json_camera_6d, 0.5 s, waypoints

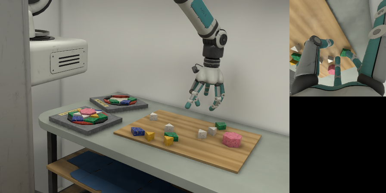R 237 31 1154, -7 96 27, 88 19 -43, 48, tips 0 -32 146, 113 -36 129, 19 26 146, -19 26 146, -112 -37 129. Base. Camera 416, 7 -96 -27
{"arm": {"position": [0.237, 0.031, 1.154], "rotation": [0.467, -0.211, 0.859, 0.882, 0.186, -0.434], "gripper": 0.048, "thumb": [0.000, -0.032, 0.146], "index": [0.113, -0.036, 0.129], "middle": [0.019, 0.026, 0.146], "ring": [-0.019, 0.026, 0.146], "little": [-0.112, -0.037, 0.129]}, "base": [0.000, 0.000, 0.000]}

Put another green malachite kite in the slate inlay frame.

{"arm": {"position": [0.291, 0.051, 1.119], "rotation": [0.550, -0.197, 0.811, 0.833, 0.203, -0.516], "gripper": 0.047, "thumb": [0.000, -0.032, 0.146], "index": [0.113, -0.037, 0.130], "middle": [0.019, 0.026, 0.146], "ring": [-0.018, 0.025, 0.146], "little": [-0.113, -0.036, 0.130]}, "base": [0.000, 0.000, 0.000]}
